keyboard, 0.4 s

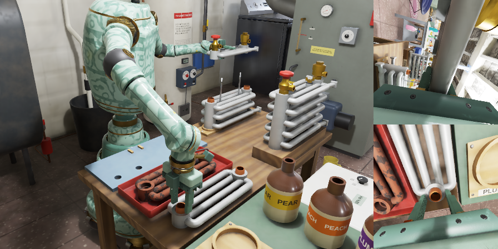R -6 563 689, -1 100 -1, 70 0 -71, 46. L 273 346 1779, 71 -4 -71, -2 -100 3, 23. Base. Camera 631, 1 42 91, 100 -2 0

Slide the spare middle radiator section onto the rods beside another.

R> d21 r43 w39 z12 L> x23
